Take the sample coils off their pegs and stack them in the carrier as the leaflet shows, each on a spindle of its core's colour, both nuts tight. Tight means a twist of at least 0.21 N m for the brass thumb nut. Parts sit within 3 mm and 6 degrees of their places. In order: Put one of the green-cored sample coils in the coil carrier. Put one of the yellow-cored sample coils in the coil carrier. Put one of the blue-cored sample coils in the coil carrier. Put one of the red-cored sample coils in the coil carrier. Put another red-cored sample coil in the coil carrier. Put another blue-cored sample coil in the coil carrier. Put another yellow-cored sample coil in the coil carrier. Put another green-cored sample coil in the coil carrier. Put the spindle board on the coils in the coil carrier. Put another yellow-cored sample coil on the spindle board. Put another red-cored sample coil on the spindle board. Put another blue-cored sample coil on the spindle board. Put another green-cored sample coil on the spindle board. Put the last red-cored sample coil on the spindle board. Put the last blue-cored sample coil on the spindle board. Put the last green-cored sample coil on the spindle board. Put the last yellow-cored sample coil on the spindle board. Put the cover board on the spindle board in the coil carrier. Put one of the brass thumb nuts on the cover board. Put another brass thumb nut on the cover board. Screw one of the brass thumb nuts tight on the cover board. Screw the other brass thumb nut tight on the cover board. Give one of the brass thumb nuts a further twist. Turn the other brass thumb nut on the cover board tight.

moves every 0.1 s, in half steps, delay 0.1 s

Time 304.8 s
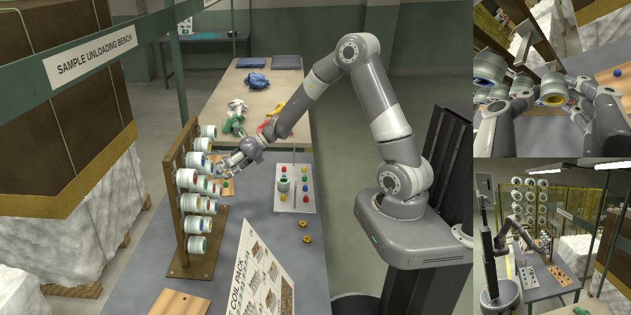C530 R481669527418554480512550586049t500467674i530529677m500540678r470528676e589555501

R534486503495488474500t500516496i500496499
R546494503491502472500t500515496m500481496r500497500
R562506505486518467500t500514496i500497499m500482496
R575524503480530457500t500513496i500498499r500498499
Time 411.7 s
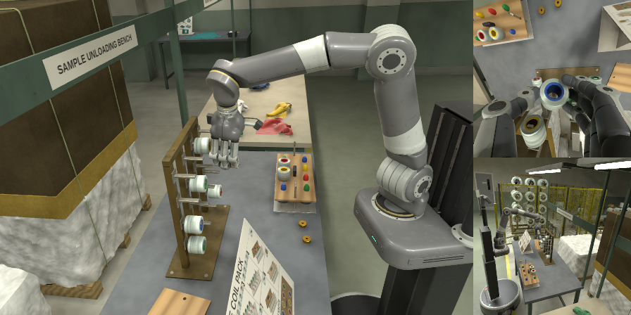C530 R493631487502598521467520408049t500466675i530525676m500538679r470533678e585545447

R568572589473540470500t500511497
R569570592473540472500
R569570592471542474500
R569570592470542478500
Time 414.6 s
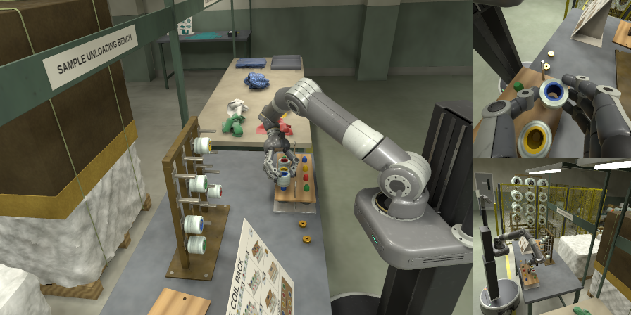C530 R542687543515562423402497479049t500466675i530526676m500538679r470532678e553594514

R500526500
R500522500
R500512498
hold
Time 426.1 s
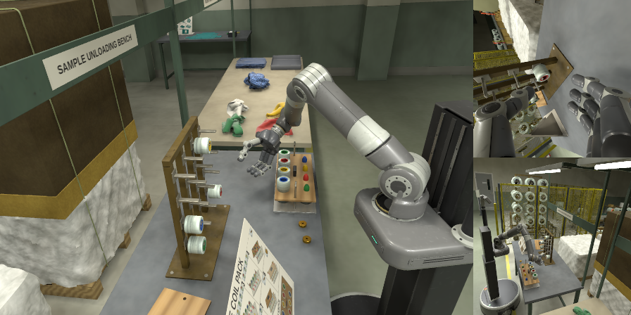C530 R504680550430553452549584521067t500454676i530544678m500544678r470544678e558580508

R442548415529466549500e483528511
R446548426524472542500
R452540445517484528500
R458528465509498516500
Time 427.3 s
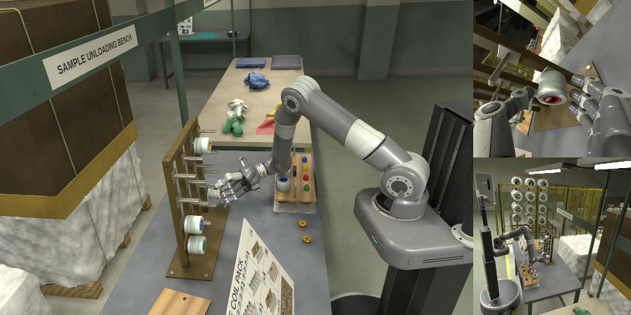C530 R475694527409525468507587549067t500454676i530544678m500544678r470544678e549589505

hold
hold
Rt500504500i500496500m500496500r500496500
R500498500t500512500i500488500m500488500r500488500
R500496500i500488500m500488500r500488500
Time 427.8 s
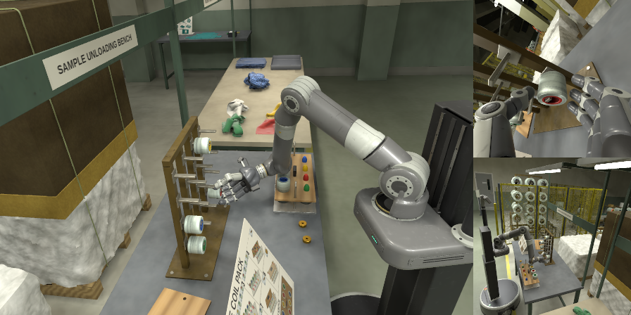C530 R475694528408525469507587549066t500455676i530544678m500544678r470543678e549589505

R500496500t500501500i500499500m500499500r500499500
Rt500504499i500500499m500498499r500500499
R500496500t500513497i500496498m500492498r500496498
R506492501500496498500t500522493i500489497m500487497r500489497
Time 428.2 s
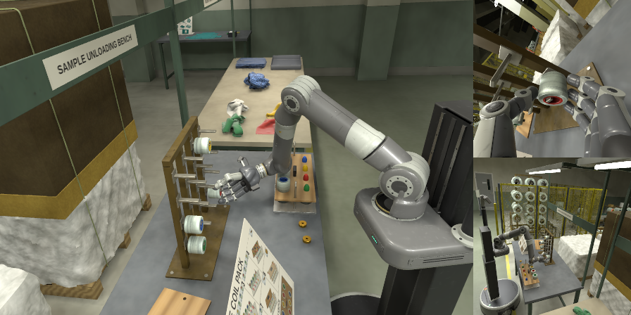C530 R475693528408525469507587549054t500461676i530536678m500539679r470535678e549588505

R514488501499490494500t500519494i500491498r500491498
R526488503500484490500t500520494i500491498m500480496r500491498
R534492505498476487500t500518495m500478496r500492499
R539492508497472485500i500493499
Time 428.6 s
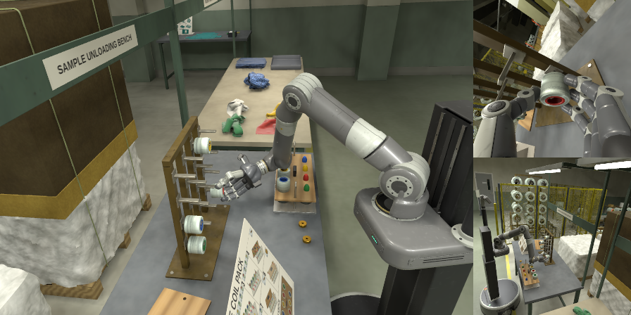C530 R478692528412529463507586550050t500468674i530529676m500541678r470529676e551586505

R545488511498468481500t500517495m500479496
R556480514495470476500i500495499m500480496r500494499
R566470516491474472500t500516496r500495499
R582462517491478465500t500515496i500496499m500481496
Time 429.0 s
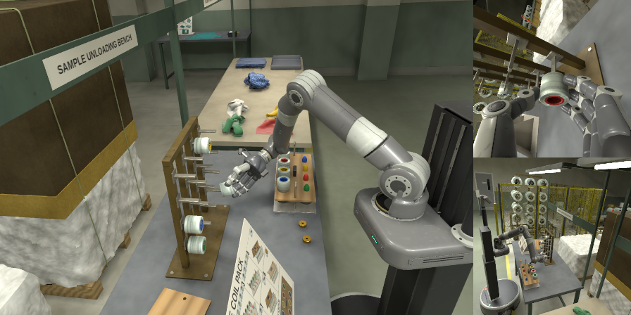C530 R489689529427539445509587549049t500467675i530528677m500540678r470528677e555585508

R596454520492480458500r500496499e522466490
R608454522496482450500t500514496i500497499m500482496e519466486
R611458525499484447500e517470485
R616466532501488443500t500514497i500497500m500482497
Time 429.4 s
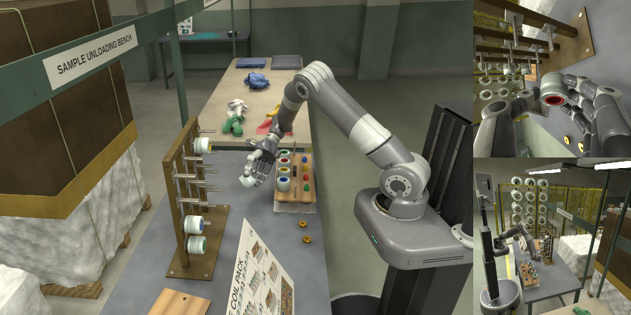C530 R510680533450555433530583547050t500467675i530528677m500540678r470528677e560577506

R619472538506492438500
R618482544513496437500
R615490548517500436500t500513496r500497499
R614504554523502435500i500498499m500483496
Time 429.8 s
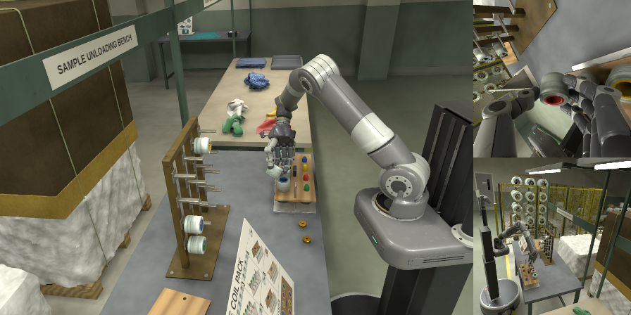C530 R537675541482574435560561552050t500467675i530528677m500540679r470528677e562573503

R608514559529506437500t500512497m500484497
R593526556530508441500i500499500r500498500
R574536548530508451500t500511497i500499500
R543540531523504468500
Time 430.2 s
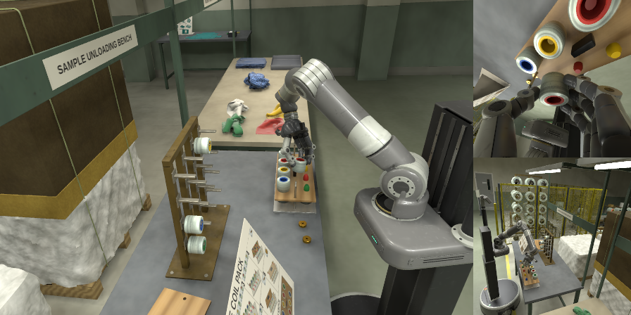C530 R561678553516585450582516555050t500466675i530528677m500540679r470528677e555576499

R518534514512502482500e465534491
R505520503
hold
R502500500
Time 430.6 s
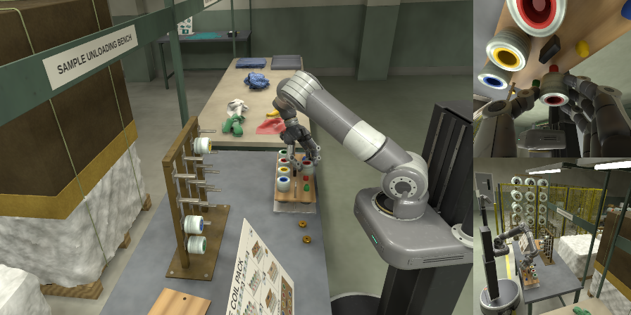C530 R567685558529586458585498553050t500466675i530528677m500540679r470528677e548583497

hold
hold
hold
R498512500498500498500
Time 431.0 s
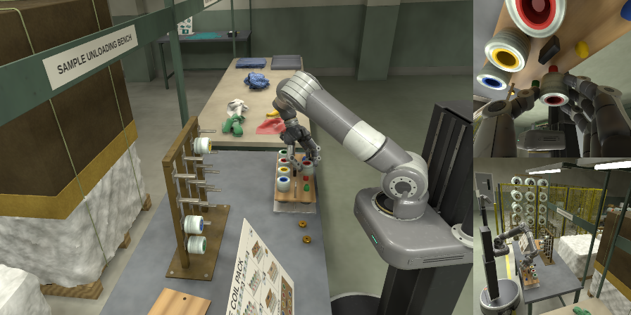C530 R567685558529586459585497553050t500466675i530528677m500540679r470528677e548583497

R498524502495500495500
R497530504
R500528502
R500524498
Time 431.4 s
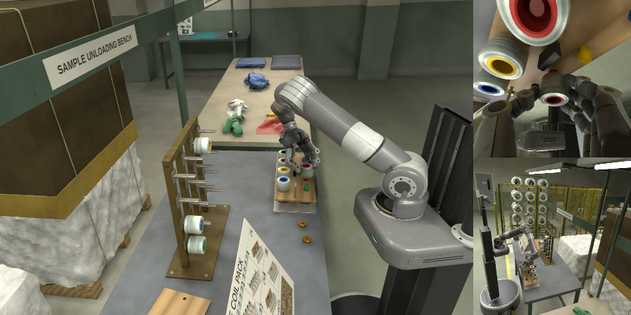C530 R567689558531585457584497553050t500466675i530528677m500540679r470528677e547587500

R500520498
R502512500
hold
hold
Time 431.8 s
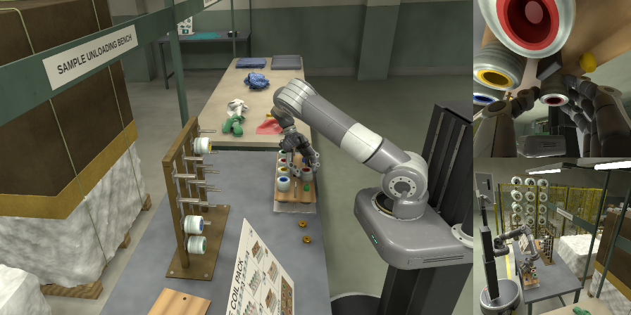C530 R567694558531585457584497553050t500466675i530528677m500540679r470529677e546589501

hold
R500502500t500505499i500499500m500492499r500499500
Rt500499500i500499500m500499500r500499500
Rt500499500i500502500m500501500r500502500
R498498500t500498500i500503500m500503500r500503500
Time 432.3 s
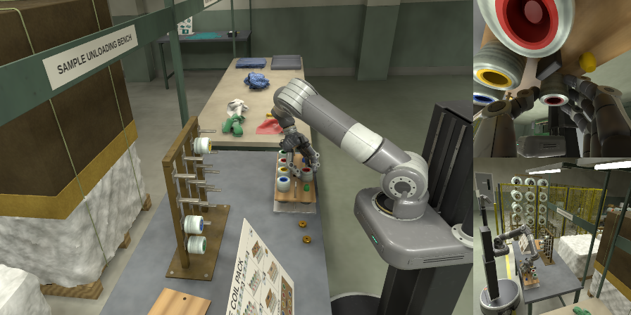C530 R567694558530585457584497553051t500466675i530528677m500540679r470529678e546589501

R500480500t500497500i500505500m500504500r500504500
R500458500t500492500i500511500m500508499r500511500
R492438488t500490500i500512500r500512500
R477428473i500510500m500502499
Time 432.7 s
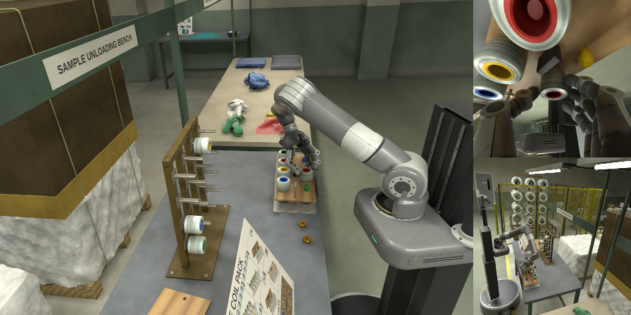C530 R567689558531585457584497553059t500462675i530534677m500545679r470534678e547586499

R455436448494498507500i500505501m500497500
R437456426489496516500m500496500
R426470412483496525500
R420478404478494530500
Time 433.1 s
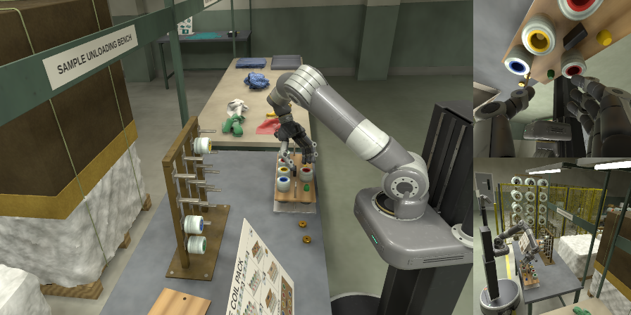C530 R558676548526585455584503555068t500454675i530544678m500546678r470543678e550575490

R418482404477492534500
R418486402476492538500
R418488402474492540500
R418492402474494540500i500501500
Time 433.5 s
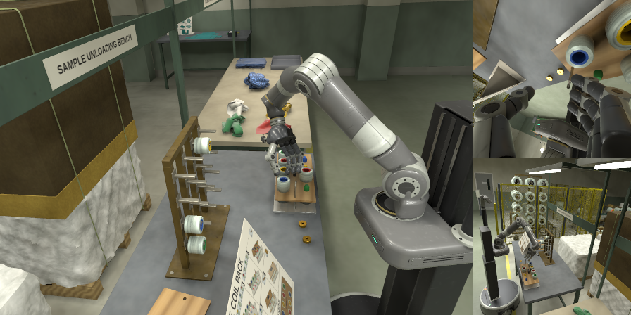C530 R539672526508582443576533557067t500454675i530544678m500545678r470543678e556567483

R418494402474494540500e507490487
R418496402476492540500
R416498401476494540500
R418500402476494540500
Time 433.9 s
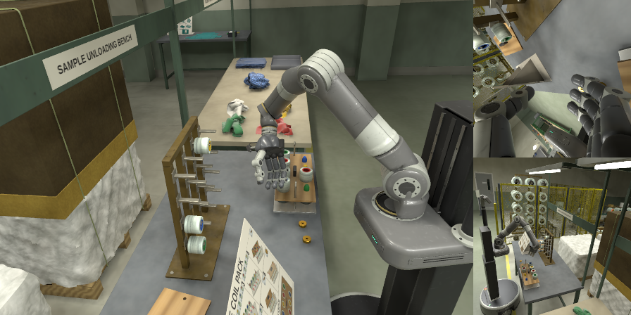C530 R521670505489569429558563552067t500454675i530544678m500545678r470543678e557564480

R418500402476494540500
R416502401476494540500
R416504401476494540500
R416506403476494538500
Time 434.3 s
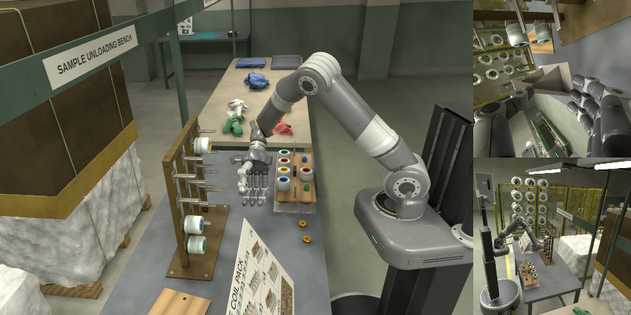C530 R502670483476550417533585542067t500454675i530544678m500545678r470543678e555566479

R419506408479496534500
R423506415481498531500
R436508432487502522500e469530483
R448508453494508511500e477518473
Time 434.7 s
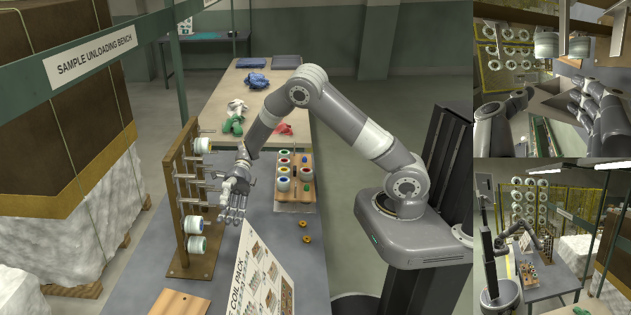C530 R484670462470529409508596528067t500454675i530544678m500545678r470543678e547574480

R455506470498522508500
R458504483500532510500
R463504490502534511500
R464506495503530507500
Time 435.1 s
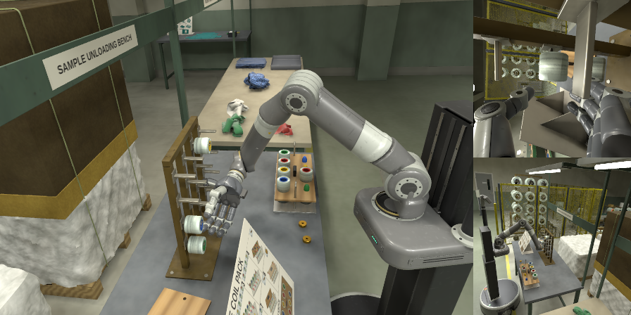C530 R473671455457524413503597525067t500454675i530544678m500545678r470543678e544575473

R470504496501526504500
R478502498501520504500
R488502500501512504500
R496502501
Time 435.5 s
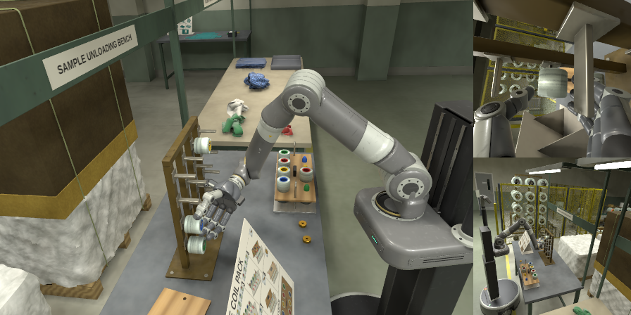C530 R466672454440523423504597526067t500454675i530544678m500545678r470543678e545574469

hold
hold
hold
hold
R500498500t500508500i500492500m500492500r500492500
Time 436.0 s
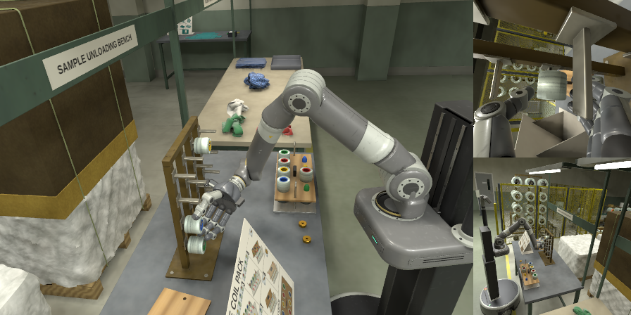C530 R465672454439522424503597526067t500454675i530544678m500545678r470543678e544574468

Rt500512500i500488500m500488500r500488500
R500498500t500512500i500488500m500488500r500488500
R500498500t500502500i500499500m500499500r500499500
Rt500507499i500498499m500496499r500499500
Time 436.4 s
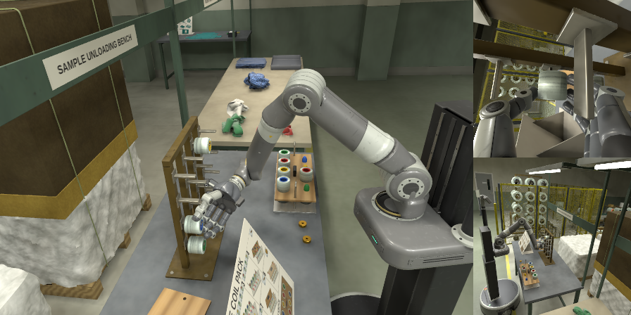C530 R465672455439522424503597526051t500463676i530535678m500536679r470532678e545573468

R502496498t500515496i500493498m500491498r500496499
R506492499500496498500t500521494i500489497m500487497r500491498
R514488501499490496500m500486497
R522490504499482496500t500520494i500485497m500481496r500492498
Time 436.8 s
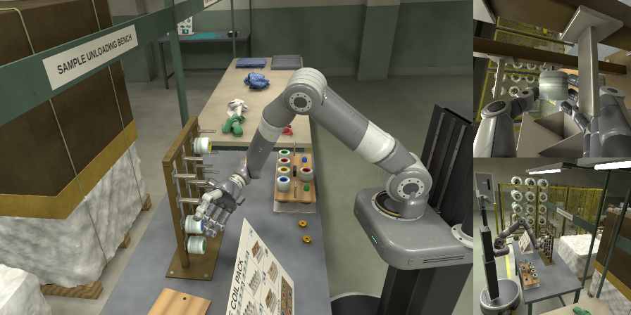C530 R466671454441523423504596526048t500467675i530535678m500538678r470528676e545573468

R529494506499476494500t500518495r500495499
R537496510498470491500t500517495i500486497m500481496r500497500
R542496513498466491500t500516495m500482496r500500501
R544496523498474491500t500515496i500487497
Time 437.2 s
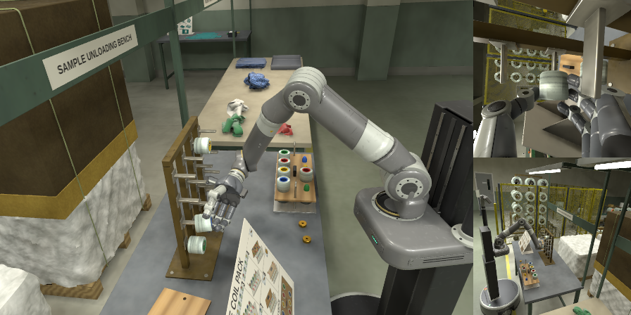C530 R474669455458525413504597526048t500467675i530535678m500538678r470522675e546573473

R546496536497488487500t500514496i500488497m500483496r500501500
R556498558493506476500t500513497i500488498m500483497r500501500
R565500581489520465500m500484497
R572502596488528459500i500489498r500501500
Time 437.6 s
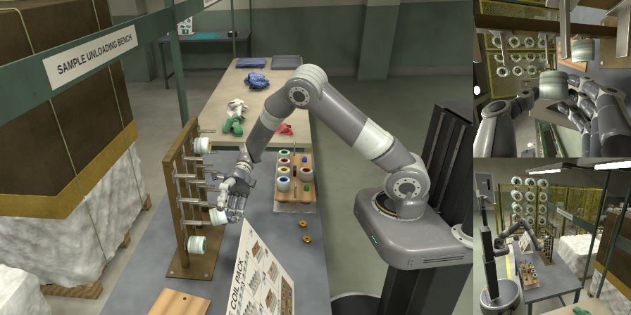C530 R486669465464527411518596522048t500466675i530535678m500538678r470523676e548573479

R575504603486532456500t500513497r500501500e520492531
R577506605484532458500m500485497
R574508607484532458500i500490498r500501500
R574508609484532460500
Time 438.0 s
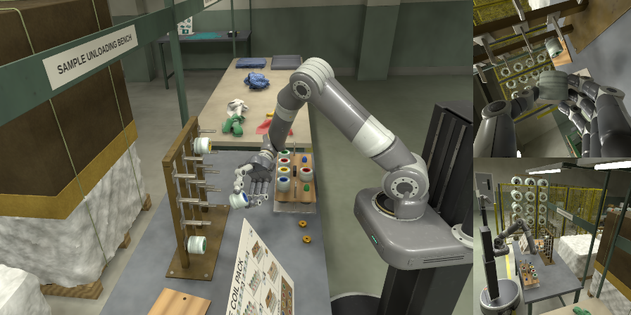C530 R502670488452531418551586503048t500466675i530535678m500538678r470524676e553571486

R574506609483532462500
R574506609483532462500
R574508609483530464500
R572508607482530466500
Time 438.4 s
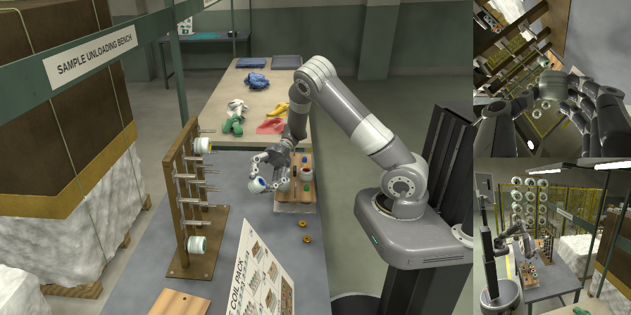C530 R516671509444535425569569480048t500466675i530535678m500538678r470525676e557572496

R572508608482532468500
R572508608480532469500
R570508608480530469500
R570510608481530472500e517540557
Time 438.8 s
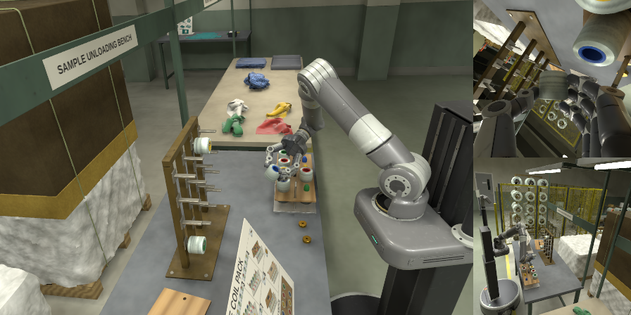C530 R533673533436540434576546454048t500466675i530535678m500538678r470525676e562577509

R570510606483530474500
R570510606483528474500
R572510608482528476500e545538562
R570512608482528478500e559536563
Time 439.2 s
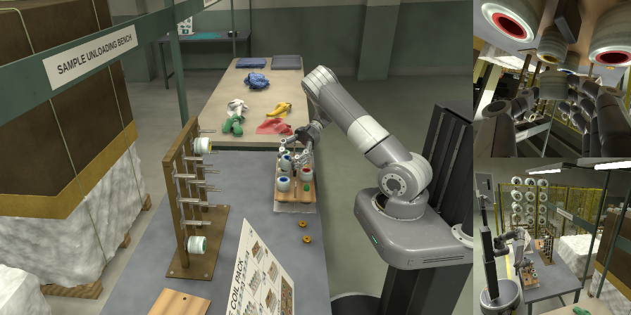C530 R550676560431546443569518430048t500466675i530534678m500538679r470525676e568586522

R568512606484528480500e567534561
R565512603487524483500e570536557
R562514598489520485500e573540554
R555516589e572548549
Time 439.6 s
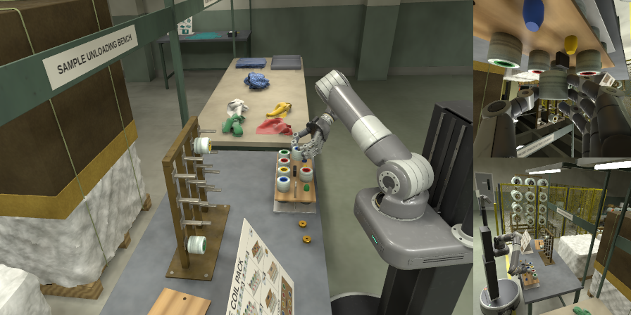C530 R566679583428549450557499418048t500466675i530534678m500537678r470525676e583594536

R548518575500506498500e573544541
R530522551
R515522526
R500516508
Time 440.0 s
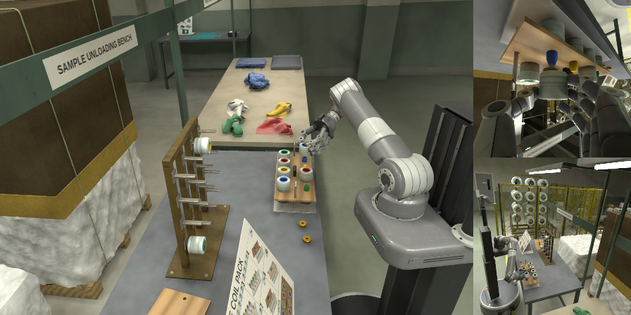C530 R575683597428550452553496416048t500466675i530534678m500537679r470525676e598605545

hold
Rt500512497
hold
R500500500
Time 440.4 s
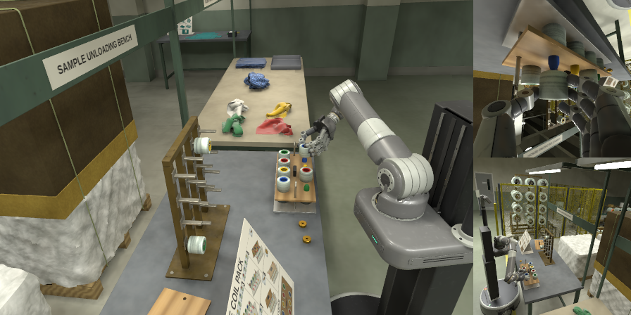C530 R575685598428550453553497415048t500466675i530534678m500537679r470525676e599607546

R500510500
R500522500
R500528500
R500528500
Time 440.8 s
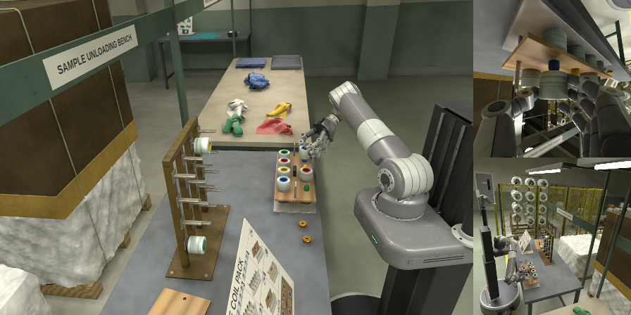C530 R575688598428550453553497415048t500466675i530534678m500537679r470525676e598608546

R502526498
R500520500
R500512500
hold
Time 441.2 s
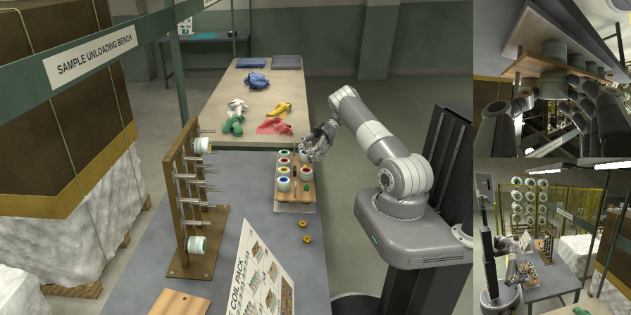C530 R575693598428550453553497415048t500466675i530534678m500537679r470525676e598612547

hold
hold
Rt500506499i500495499m500493499
R500502500t500499500i500499500m500499500
R500500500t500499500i500502500m500501500r500502500
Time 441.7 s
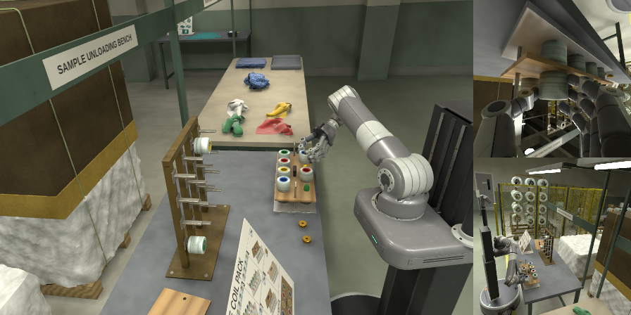C530 R575694598428550453553497415049t500465676i530534678m500538679r470525676e598613547

R500496498t500498500i500503500m500503500r500503500
R500480498t500497500i500504500m500504500r500505500
R499462496t500492500i500507500m500508500r500513501
R493444486t500491500i500507500m500506499r500515501
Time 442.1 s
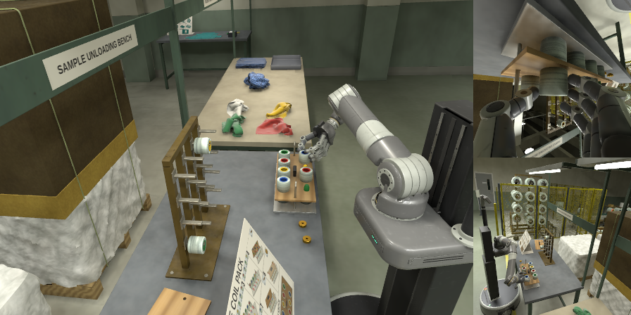C530 R575692598427550453553497415054t500463676i530537678m500540679r470528676e598611547

R483430474m500502499r500512501
R461428449r500507501
R443434427500498500500
R432440415503494505500m500499500
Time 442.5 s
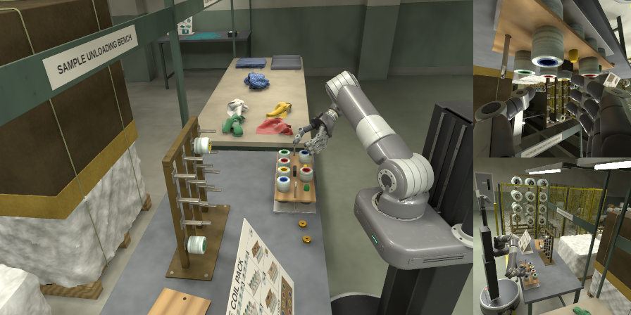C530 R571678591427550453552497415067t500455676i530544678m500545678r470542677e593597541

R430446410507492514500r500501500
R431454408515486526500
R429460406522482533500
R430466404525478540500
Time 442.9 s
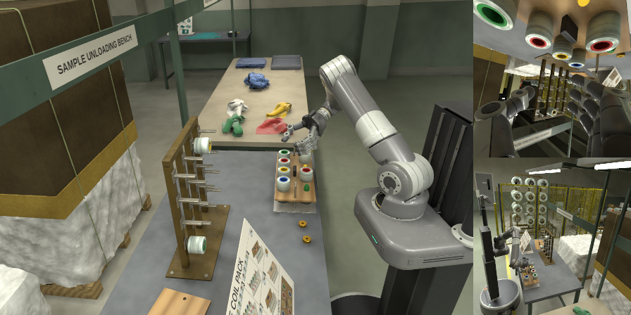C530 R553665570424545453557513419067t500454676i530544678m500544678r470544678e583580526

R430472402528476544500
R430478402531476549500
R427482397532474551500
R427490397534474554500
